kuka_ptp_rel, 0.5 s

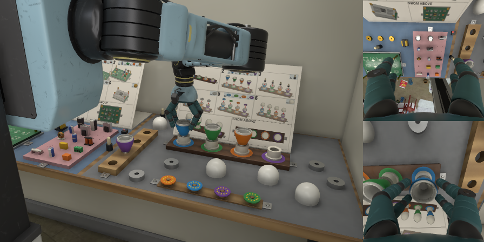R joints 76 38 -91 86 -101 79 141, 513 -174 88, 0 0 -100, 3 100 0, 48, tips 19 -32 131, 19 32 131, -19 32 131, -19 -32 131. L joints 95 54 -88 107 -86 94 -37, 461 217 248, 0 0 -100, 0 -100 0, 112, tips 19 66 131, 19 -66 131, -19 -66 131, -19 66 131. Torso joints 741. Base. Camera -360 -466 469, 88 30 -38, 33 -94 1

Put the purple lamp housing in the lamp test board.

R: PTP_REL {A1 1.72, A2 0.71, A3 0.93, A4 1.53, A5 1.18, A6 2.18, A7 -0.33}
R: GRIP(55.8)
R: SET_thumb({thumb_x -1.1, thumb_y 0.7, thumb_z 0.0})
R: SET_index({index_x 0.0, index_y -0.7, index_z 0.0})
R: SET_middle({middle_x 0.0, middle_y -1.1, middle_z 0.0})
R: SET_ring({ring_x 0.0, ring_y 1.2, ring_z 0.0})
L: PTP_REL {A1 0.01, A2 0.03, A3 0.01, A4 0.05, A5 0.00, A6 0.00, A7 0.01}
